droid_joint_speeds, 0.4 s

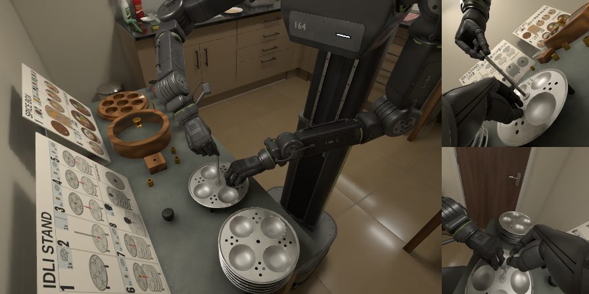R joints 58 47 -87 99 101 -43 -17, 419 -83 169, -39 20 -90, 50 87 -2, 0, tips 13 31 105, 14 46 106, 5 38 55, -8 36 49, -18 34 44. L joints -13 3 -34 94 -21 -19 18, 390 -47 44, 38 -21 -90, -79 44 -43, 0, tips 13 -34 104, 20 -46 105, 5 -47 106, -8 -34 56, -18 -33 50. Torso joints 921. Base. Camera 746 297 632, -50 -55 -67, -72 69 -2

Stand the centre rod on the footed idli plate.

[-0.01, 0.17, -0.12, 0.30, -0.64, 0.42, 0.99, 1.00, 0.000, 0.000, 0.000, 0.000, 0.000, 0.000, 0.000, 0.000, 0.000, 0.000, 0.000, 0.000, 0.000, 0.000, 0.000, 0.00, 0.00, 0.00, 0.00, 0.00, 0.00, 0.00, 0.75, 0.000, 0.000, 0.000, 0.000, 0.000, 0.000, 0.000, 0.000, 0.000, 0.000, 0.000, 0.000, 0.000, 0.000, 0.000, 0.000, 0.000, 0.000, 0.000]
